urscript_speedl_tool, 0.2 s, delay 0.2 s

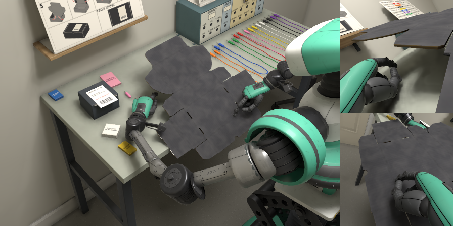R 316 1027 1098, -11 98 -16, -99 -12 -7, 0, tips 33 77 95, 29 107 123, 5 40 64, -10 37 59, -22 37 55. L -75 1021 1112, 18 77 61, -9 63 -77, 0, tips 33 -78 95, 29 -110 121, 5 -40 64, -10 -38 59, -22 -37 55. Base. Camera 1862, 0 68 73, 100 0 0

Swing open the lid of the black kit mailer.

speedl(in_tool([0.005, 0.077, -0.052, -0.07, 0.18, -0.24]), a=5) # right
rq_move(255) # right
set_thumb([0.000, 0.000, 0.000]) # right
set_index([0.001, 0.005, -0.002]) # right
set_middle([0.000, 0.000, 0.000]) # right
set_ring([0.000, 0.000, 0.000]) # right
set_little([0.000, 0.000, 0.000]) # right
speedl(in_tool([0.000, 0.000, 0.000, 0.00, 0.00, 0.00]), a=5) # left
rq_move(255) # left
set_thumb([0.000, 0.000, 0.000]) # left
set_index([0.000, 0.000, 0.000]) # left
set_middle([0.000, 0.000, 0.000]) # left
set_ring([0.000, 0.000, 0.000]) # left
set_little([0.000, 0.000, 0.000]) # left
set_base([0.000, 0.000, 0.00])
